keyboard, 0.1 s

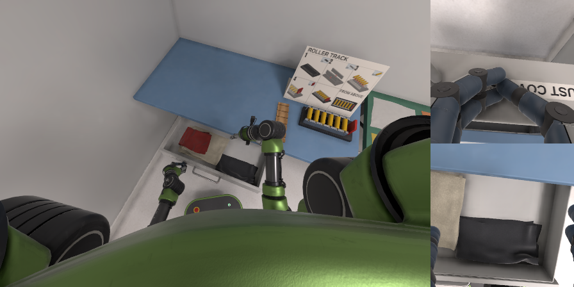R 159 732 350, 10 96 24, 98 -6 -19, 126, tips 0 -75 146, 12 74 147, -12 74 147. L -197 915 275, 24 79 56, -92 1 38, 0, tips 0 3 143, 12 -5 146, -12 -5 145. Base. Head -9 66. Camera 1654, 0 91 41, 100 0 0

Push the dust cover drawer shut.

L> d2 w5
